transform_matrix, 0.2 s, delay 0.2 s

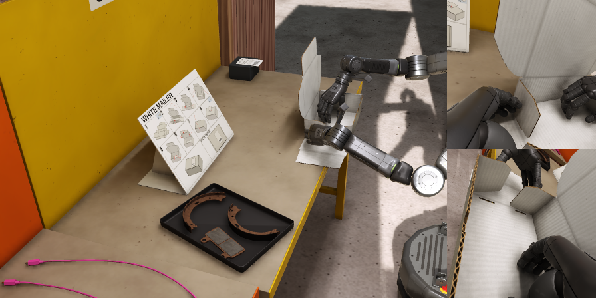R 607 -34 817, 1 0 -100, 47 88 0, 45, tips 15 19 124, 21 78 125, 4 79 125, -13 82 122, -27 83 109. L 595 160 849, -11 -81 -57, -99 14 -1, 92, tips 15 6 124, 20 -100 125, 4 -100 125, -12 -101 122, -28 -101 104. Base. Camera 264 1812 1810, 35 -78 -52, -92 -39 -5
right matrix: -0.881 0.473 0.006 0.607 0.473 0.881 0.000 -0.034 -0.005 0.003 -1.000 0.817; gripper: 0.045; thumb: 0.015 0.019 0.124; index: 0.021 0.078 0.125; middle: 0.004 0.079 0.125; ring: -0.013 0.082 0.122; little: -0.027 0.083 0.109
left matrix: -0.087 -0.990 -0.113 0.595 -0.568 0.143 -0.811 0.160 0.818 -0.007 -0.575 0.849; gripper: 0.092; thumb: 0.015 0.006 0.124; index: 0.020 -0.100 0.125; middle: 0.004 -0.100 0.125; ring: -0.012 -0.101 0.122; little: -0.028 -0.101 0.104
base: 0.000 0.000 0.000

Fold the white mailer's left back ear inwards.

right matrix: -0.883 0.470 -0.003 0.605 0.470 0.883 -0.010 -0.037 -0.002 -0.010 -1.000 0.803; gripper: 0.051; thumb: 0.015 0.014 0.124; index: 0.021 0.080 0.125; middle: 0.004 0.081 0.125; ring: -0.013 0.083 0.122; little: -0.027 0.084 0.109
left matrix: -0.002 -0.998 0.062 0.597 -0.574 -0.049 -0.818 0.097 0.819 -0.037 -0.572 0.843; gripper: 0.091; index: 0.021 -0.100 0.125; middle: 0.004 -0.101 0.125
